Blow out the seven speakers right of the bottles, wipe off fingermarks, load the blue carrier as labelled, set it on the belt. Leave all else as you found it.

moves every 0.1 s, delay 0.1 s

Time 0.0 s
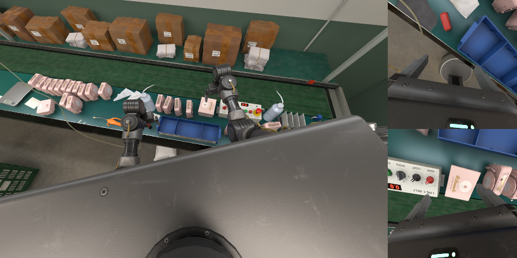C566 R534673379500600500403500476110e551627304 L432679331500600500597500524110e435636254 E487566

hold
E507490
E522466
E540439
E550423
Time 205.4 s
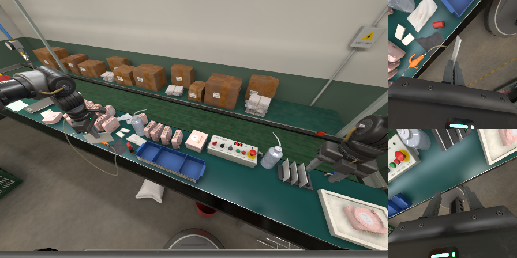C546 R612610303500600500581500441056e655532262 L381624356500600500521500402002e368538299 E500546

L532514508500481500500
L532514508500481500500
L532514509500481500500
L532515509500481500500
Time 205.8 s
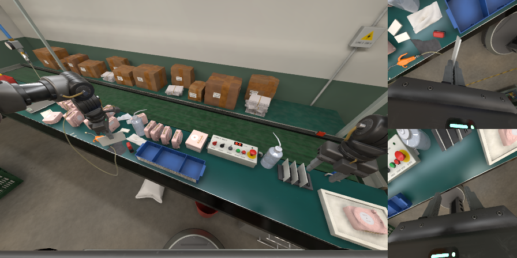C546 R612610303500600500581500441056e655532262 L393630360500600500546500411002e374540306 E500546

L532515509501481500500
L532514509501481500500
L532514508500481500500
L532514508500481499500
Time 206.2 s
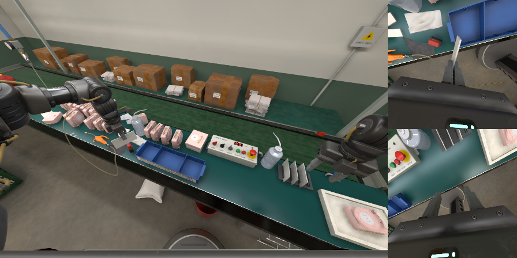C546 R612610303500600500581500441056e655532262 L406636363500600500568501427002e382545312 E500546

L531515508500481499500
L530515508500481500500
L528518507500481500500
L523521506501482500500e520514511
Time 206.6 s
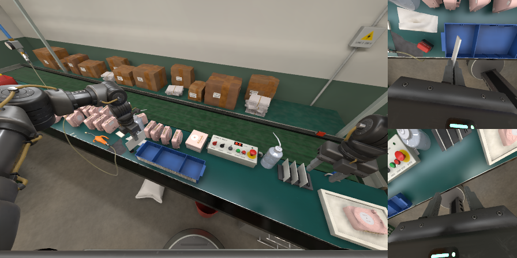C546 R612610303500600500581500441056e655532262 L419642367500600500585500448002e391551318 E500546

L517530505501488500500
L513535504
L507532502
L503520501
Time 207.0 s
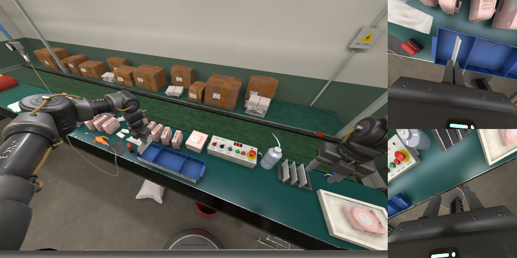C546 R612612303500600500581500441056e655532262 L427655369500600500593500463002e399560321 E500546

L500509500
L500503499
hold
hold
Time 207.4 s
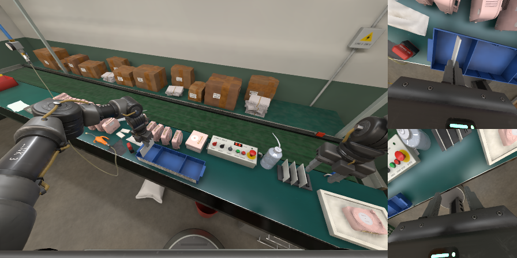C546 R612612303500600500581500441056e655532262 L428660369500600501593500463002e401564322 E500546

hold
L499503500
L498505500
L499507500
L500507500
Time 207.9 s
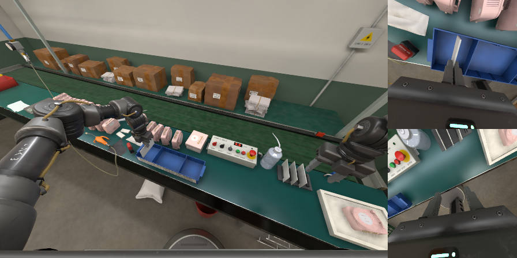C546 R612612303500600500581500441056e655532262 L427661369500600501593500463002e401565322 E500546

L500507500
L500505500
hold
L500501500
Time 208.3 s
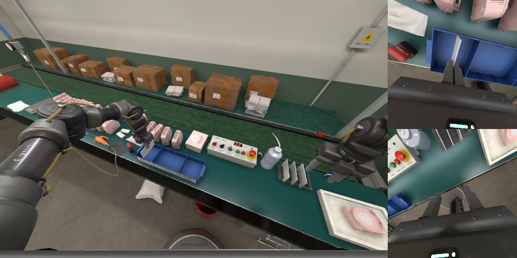C546 R612612303500600500581500441056e655532262 L427664369500600501593500463002e401567322 E500546

hold
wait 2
L500506500
L500513500
L500520499
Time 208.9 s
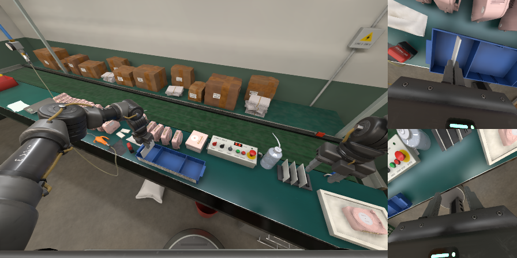C546 R612612303500600500581500441056e655532262 L428665370500600501593500463002e402567322 E500546

L499522500
L499519500
L500513500
hold
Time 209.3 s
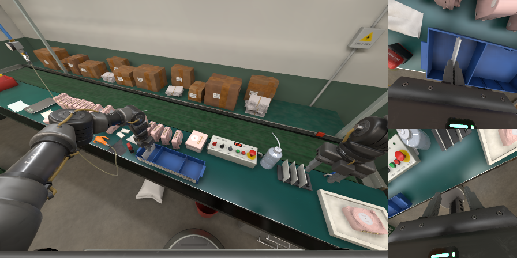C546 R612612303500600500581500441056e655532262 L427673369500600500593500463002e405573321 E500546

hold
hold
hold
L500501500500500500518
hold
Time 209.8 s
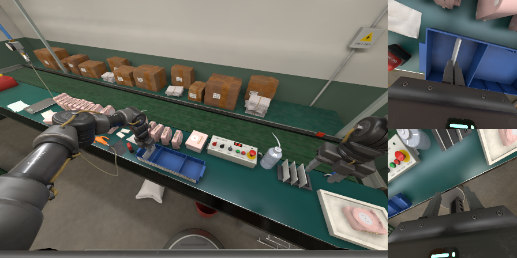C546 R612612303500600500581500441056e655532262 L427674370500600501593500463002e405574322 E500546

hold
hold
hold
hold
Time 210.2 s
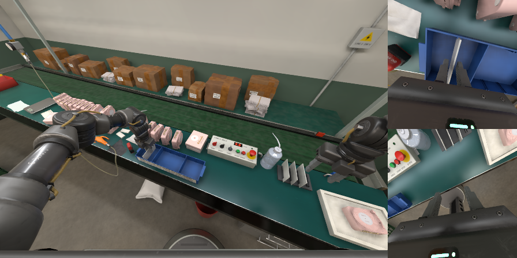C546 R612612303500600500581500441056e655532262 L428675370500600501593500463020e405574322 E500546

hold
hold
hold
R502505503500499500494 L499495500
